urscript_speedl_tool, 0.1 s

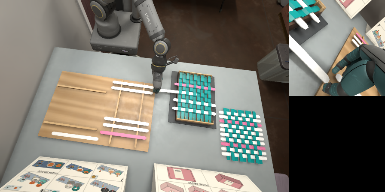R 91 652 269, 0 100 0, -14 0 -99, 13, tips 12 21 105, 13 57 105, 6 36 62. Base. Camera 690, 4 94 33, 100 -5 0

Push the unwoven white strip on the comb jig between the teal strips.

speedl(in_tool([0.007, 0.003, 0.028, 0.00, 0.00, 0.00]), a=5)
rq_move(214)
set_thumb([0.000, 0.000, 0.000])
set_index([0.000, 0.000, 0.000])
set_middle([0.000, 0.000, 0.000])
set_base([0.000, 0.000, 0.00])
